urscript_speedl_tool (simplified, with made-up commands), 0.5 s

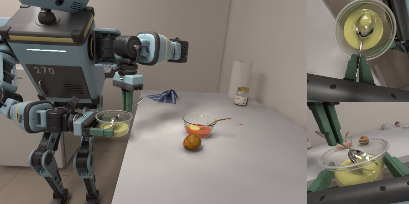R -117 283 649, 99 0 -11, -11 0 -99, 103. L -80 229 685, 1 100 0, -69 1 72, 7. Camera 1074, 1 28 96, 100 -5 0

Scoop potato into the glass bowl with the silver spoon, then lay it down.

right: speedl(in_tool([0.000, 0.002, -0.001, 0.00, 0.00, 0.00]), a=5)
right: rq_move(30)
left: speedl(in_tool([-0.040, -0.002, -0.025, 0.01, 1.14, -0.03]), a=5)
left: rq_move(254)
